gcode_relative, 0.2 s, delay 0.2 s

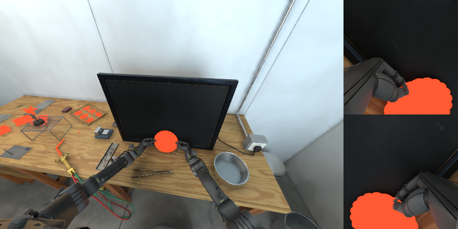R 580 42 863, 38 93 3, 88 -35 -32, 0, tips 13 34 104, 18 44 106, 4 43 106, -11 42 102, -22 40 91. L 577 197 861, 42 -91 4, -86 -39 32, 0, tips 14 -34 104, 18 -45 106, 4 -43 104, -11 -42 102, -23 -39 91. Base. Head 9 41. Camera 137 14 1501, 74 11 -66, 15 -99 0

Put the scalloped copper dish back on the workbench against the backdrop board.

T1 G91 G1 X0.9 Y0.1 Z-1.8
T1 M100 (index) 0.1 1.1 1.0
T1 M100 (little) -1.1 1.2 0.1
T2 G91 G1 X0.6 Y0.1 Z-1.3 A0.1 B0.1 C0.1 S0.0
